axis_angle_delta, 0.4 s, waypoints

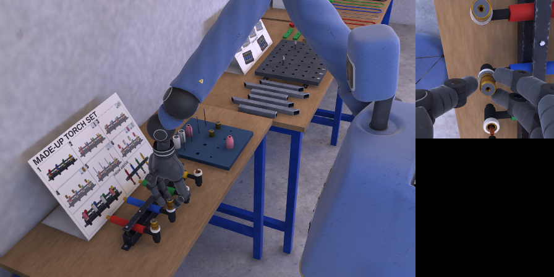R 555 215 89, 1 0 -100, 100 -6 1, 18, tips 0 -20 176, 15 21 178, -15 20 178. Base. Camera -79 963 998, 45 -68 -58, -86 -52 -5

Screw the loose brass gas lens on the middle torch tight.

position: 0.1 -0.2 0.0; rotation: 0.01 0.02 1.00 11.3; gripper: 1.0; thumb: 0.0 0.2 0.0; index: 0.0 -0.7 0.0; middle: 0.0 -0.6 0.0
base: 0.0 0.1 0.0
